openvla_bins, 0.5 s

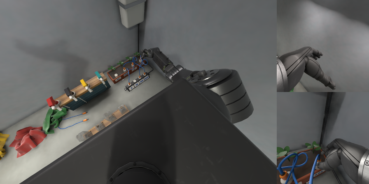R 29 -328 857, -50 30 81, 14 -90 42, 14, tips 12 21 104, 13 59 106, 5 36 62, -8 34 55, -18 33 50. L -446 -62 107, 3 -74 67, 100 6 1, 81, tips 13 10 103, 18 -89 104, 3 -89 105, -11 -90 102, -24 -88 86. Base. Head -34 66. Camera 783, 0 -41 -91

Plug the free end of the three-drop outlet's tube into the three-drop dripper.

130 126 125 125 162 113 45 128 128 128 128 128 128 128 128 128 128 128 128 128 128 128 128 128 128 128 128 128 255 128 128 128 128 128 128 128 128 128 128 128 128 128 128 128 128 128 128 128 128
